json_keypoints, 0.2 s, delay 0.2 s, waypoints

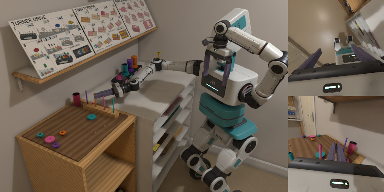R 761 -375 124, 97 -18 -14, -18 -98 0, 6. L 275 134 351, 0 0 -100, 0 -100 0, 128. Base. Camera 1142 981 876, -42 -77 -48, -88 47 0
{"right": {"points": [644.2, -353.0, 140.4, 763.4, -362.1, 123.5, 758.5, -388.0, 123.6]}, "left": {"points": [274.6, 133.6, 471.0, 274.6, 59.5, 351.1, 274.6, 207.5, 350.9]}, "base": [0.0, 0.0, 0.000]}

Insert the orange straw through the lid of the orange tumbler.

{"right": {"points": [644.5, -352.0, 180.7, 763.0, -365.3, 163.5, 759.1, -385.0, 163.6]}, "left": {"points": [274.8, 133.7, 469.9, 274.7, 59.6, 350.0, 274.7, 207.6, 349.9]}, "base": [-0.1, 0.1, 0.000]}
